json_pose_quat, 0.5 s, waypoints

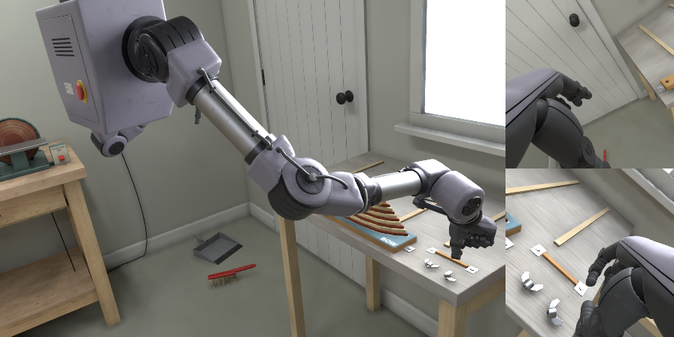R 487 -565 73, -1 7 -100, 100 4 -1, 9, tips 15 30 109, 22 64 110, 5 44 74, -11 40 66, -27 37 59. L 459 354 294, 1 0 -100, -100 1 -1, 96, tips 15 12 123, 26 -105 124, 5 -106 125, -16 -106 122, -39 -100 104. Base. Camera -357 -947 661, 56 75 -36, 76 -63 -13
{"right": {"position": [0.487, -0.565, 0.073], "rotation": [0.027, -0.692, -0.721, -0.019], "gripper": 0.009, "thumb": [0.015, 0.030, 0.109], "index": [0.022, 0.064, 0.110], "middle": [0.005, 0.044, 0.074], "ring": [-0.011, 0.040, 0.066], "little": [-0.027, 0.037, 0.059]}, "left": {"position": [0.459, 0.354, 0.294], "rotation": [0.004, -0.702, 0.712, -0.002], "gripper": 0.096, "thumb": [0.015, 0.012, 0.123], "index": [0.026, -0.105, 0.124], "middle": [0.005, -0.106, 0.125], "ring": [-0.016, -0.106, 0.122], "little": [-0.039, -0.100, 0.104]}, "base": [0.000, 0.000, 0.000]}

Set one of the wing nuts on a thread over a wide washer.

{"right": {"position": [0.466, -0.561, 0.038], "rotation": [0.058, -0.738, -0.671, -0.039], "gripper": 0.008, "thumb": [0.015, 0.030, 0.108], "index": [0.022, 0.062, 0.110], "middle": [0.005, 0.043, 0.074], "ring": [-0.011, 0.040, 0.065]}, "left": {"position": [0.460, 0.354, 0.294], "little": [-0.040, -0.100, 0.104]}}
